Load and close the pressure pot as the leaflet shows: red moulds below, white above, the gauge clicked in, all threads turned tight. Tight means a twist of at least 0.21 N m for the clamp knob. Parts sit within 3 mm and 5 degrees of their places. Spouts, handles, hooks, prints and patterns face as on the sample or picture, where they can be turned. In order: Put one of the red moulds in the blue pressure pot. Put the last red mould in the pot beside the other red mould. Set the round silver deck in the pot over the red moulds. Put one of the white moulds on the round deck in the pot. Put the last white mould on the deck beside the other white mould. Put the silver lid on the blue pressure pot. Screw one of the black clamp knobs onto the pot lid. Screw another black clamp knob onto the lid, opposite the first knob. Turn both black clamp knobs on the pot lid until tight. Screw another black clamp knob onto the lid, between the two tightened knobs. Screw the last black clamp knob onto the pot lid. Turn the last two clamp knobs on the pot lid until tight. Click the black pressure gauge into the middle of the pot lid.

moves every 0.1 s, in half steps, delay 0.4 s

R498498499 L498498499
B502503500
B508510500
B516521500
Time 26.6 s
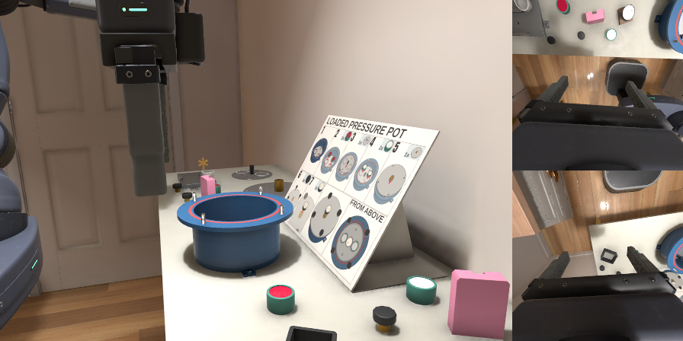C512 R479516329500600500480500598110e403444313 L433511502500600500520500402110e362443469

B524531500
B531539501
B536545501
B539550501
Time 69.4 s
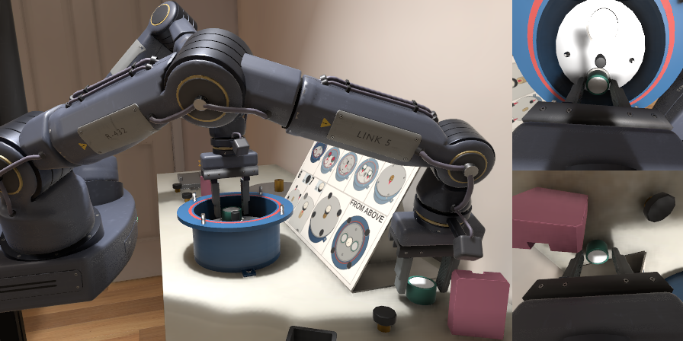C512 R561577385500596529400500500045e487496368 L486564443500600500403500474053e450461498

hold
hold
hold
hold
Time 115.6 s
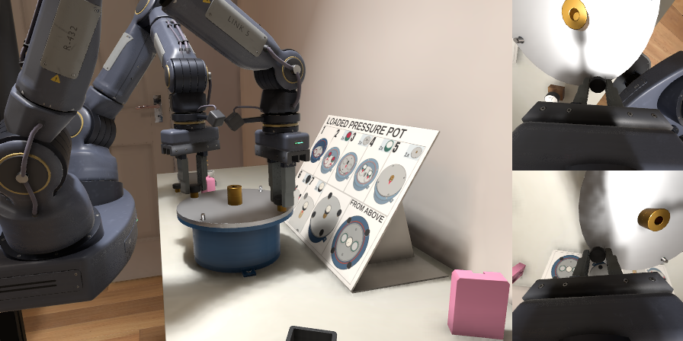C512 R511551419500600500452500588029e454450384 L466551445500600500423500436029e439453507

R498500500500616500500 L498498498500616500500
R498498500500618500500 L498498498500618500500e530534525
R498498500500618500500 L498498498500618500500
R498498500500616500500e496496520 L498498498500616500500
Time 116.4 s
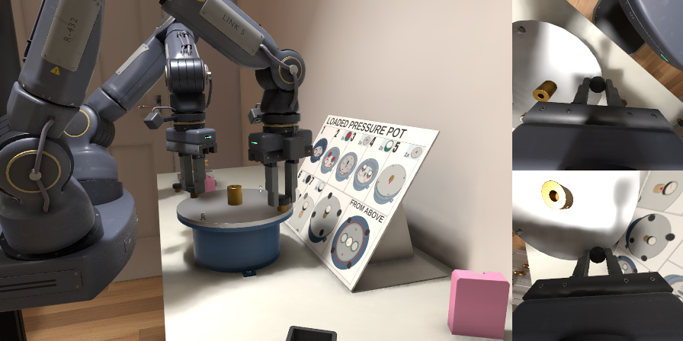C512 R511551419500600500588500548029e452447394 L466552445500600500436500576029e450464515

R498498500500608500500 L498496500500606500500
R498498500500570500500 L498496500500568500500
L498496500500528500500
hold
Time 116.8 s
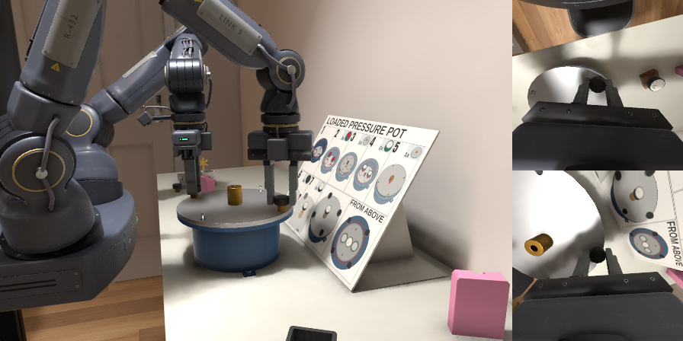C512 R511551419500600500594500467029e450446399 L466552445501600500515500599029e455472519

hold
L498496500500500500500
hold
R500498500500504498518
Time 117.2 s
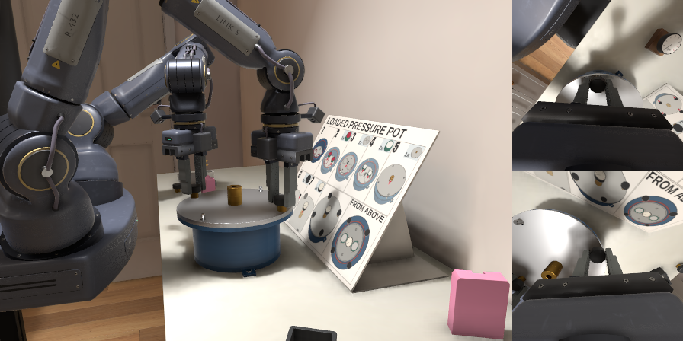C512 R510551419500600500567500426029e449446403 L466552444500600500561500579029e458477520

hold
hold
hold
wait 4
R496500499
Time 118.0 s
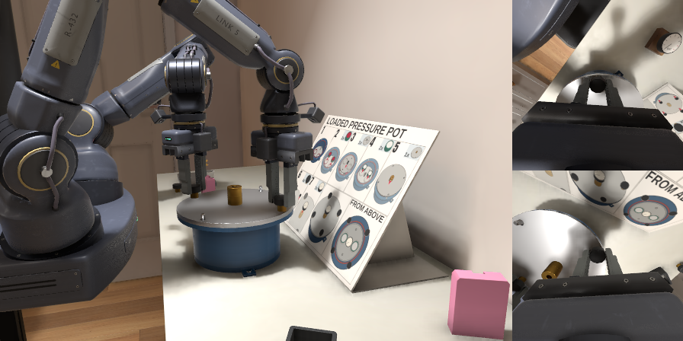C512 R510551419500600500567500425029e449446403 L466552444500600500562500579029e458477520

hold
hold
hold
L498496500500496500510
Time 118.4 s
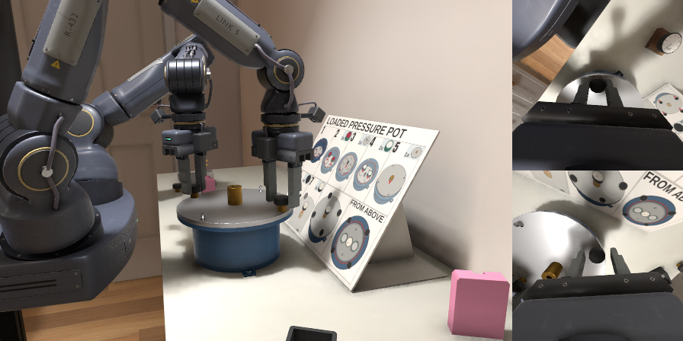C512 R511551419500600500566500425047e449446403 L466552444500600500562500579029e458477520

L498496500500486500509
L498496500500452500500
L498496500500416500500e488478491
L498496500500394500500
L498500500500388500500
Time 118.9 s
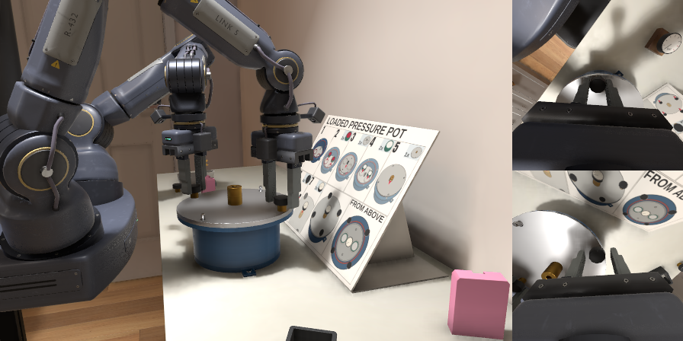C512 R511552419500600500566500424047e449446403 L466552444500600500561500579029e458476520

L498500500500382500500
L498500502500384500500
L498498502500384500500e476470487
L498498502500394500482
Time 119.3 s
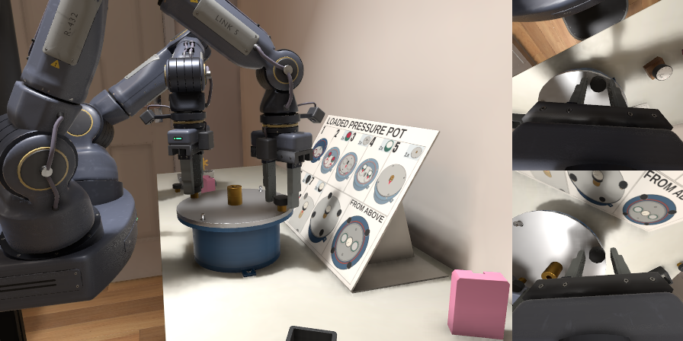C512 R511552419500600500566500425047e449446403 L466551444500600500515500599038e456472519

L498498500500434500500
L498498500500484500500
L498500500500544500500
L498500500498586500500
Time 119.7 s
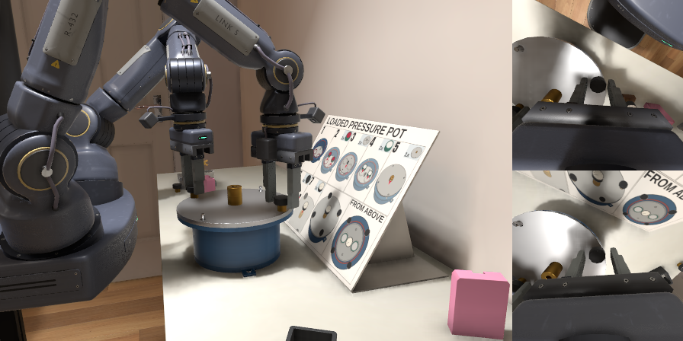C512 R511552419500600500566500425047e449446403 L466551444500600500436500576038e450464515

L498500500500608500500
L498500500500614500500e528540520
L498500500500618500500
L498500500500620500500
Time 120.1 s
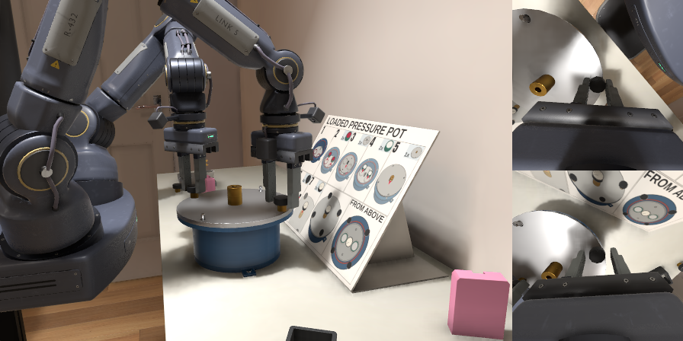C512 R511552419500600500566500425047e449446403 L466551444500600500424500565029e449463514

L498500500498620500500
L498500498498616500500e527542516
L498500498500574500500
L496500499500534500500
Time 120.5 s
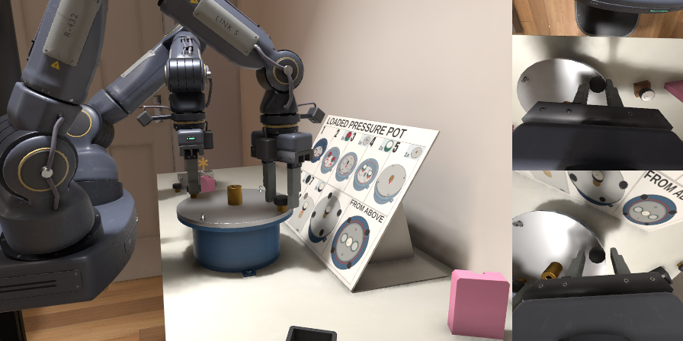C512 R511552419500600500566500425047e449446403 L466551444500600500491500600030e454470518

hold
hold
L498500500500502500518
hold
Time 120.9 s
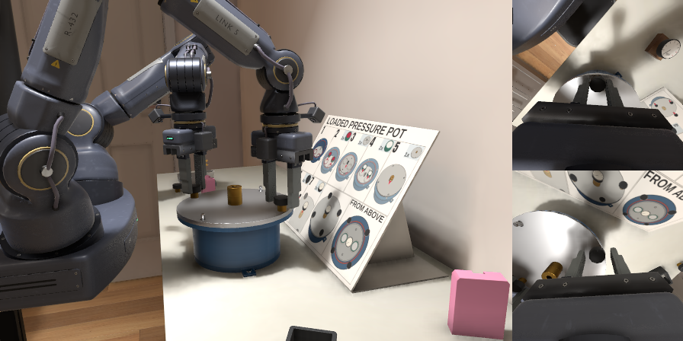C512 R511552419500600500566500425047e449446403 L466551444500600500558500581029e458477520

hold
hold
hold
hold
hold
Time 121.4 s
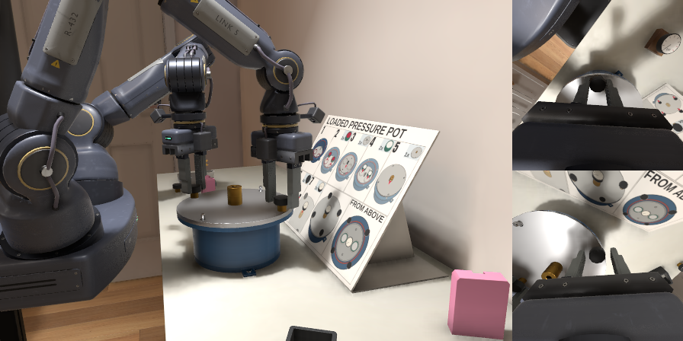C512 R511552419500600500566500425047e449446403 L466551444500600500561500579029e459477520

hold
L498498500500458500500
R498498500500494500500 L498498500500414500500
R498498500500458500500 L498498500500394500500
R498498500500418500500 L498498500500392500500e480470490
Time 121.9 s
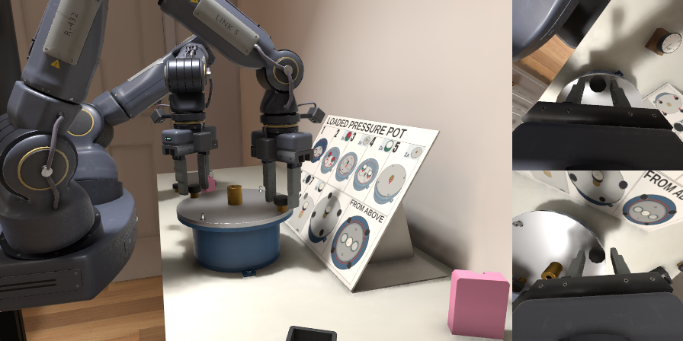C512 R511552419500600500566500425047e449446403 L466551444500600500561500579047e459477520

R498498502500396500500 L498498500500392500500
R498498502498394500500 L498500502500394500500
R498498500498392500500 L498498500500392500500
R498500500500394500500 L498498500500394500500e479472485
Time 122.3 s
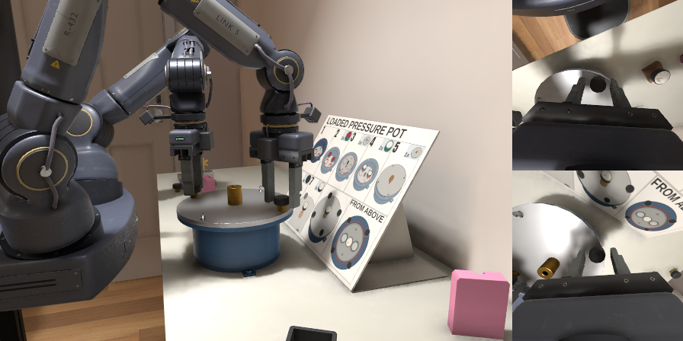C512 R511552419500600500579500439047e449446402 L466551444500600500508500600047e456472519

R498500500500392500500 L498498500500394498500
R498498502500392500500 L498500502500392500500
R498498502500390500500 L498498502500390500500
R500498500500392500500 L498498502500398500500
